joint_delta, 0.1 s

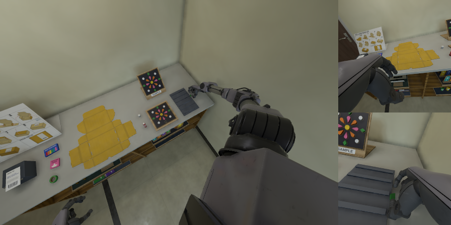R joints -16 52 60 95 -23 -2, 311 -662 795, 21 36 -91, 75 -65 -8, 18, tips 15 23 109, 23 69 110, 5 43 74, -11 40 66, -27 37 59. L joints -4 31 125 45 -75 16, 440 282 1013, -7 -34 -94, -98 18 1, 50, tips 15 -14 124, 23 -79 125, 5 -79 125, -11 -41 66, -27 -38 59. Torso joints 569. Base. Head -60 65. Camera 190 -53 1660, 21 -37 -90, -87 -50 0

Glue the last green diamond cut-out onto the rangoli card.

R532483458516489454495t500502500i499495500m500500500r500500500l499500500 L500500500500500500500t500500500i500501500m500499500r500500499l500500500 B500500500
